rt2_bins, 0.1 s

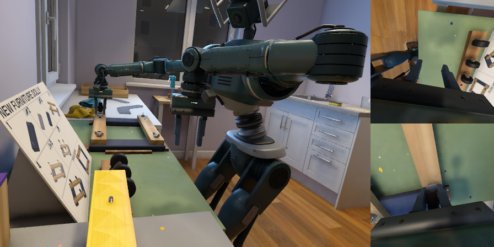R 535 -464 82, 0 0 -100, 100 -1 0, 26. L 314 262 170, 0 0 -100, 99 -15 0, 49. Base. Camera 542 867 370, -32 -92 -23, -95 31 11

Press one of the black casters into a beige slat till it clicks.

0 128 128 124 128 128 128 224 128 128 128 128 128 128 141 128 128 128
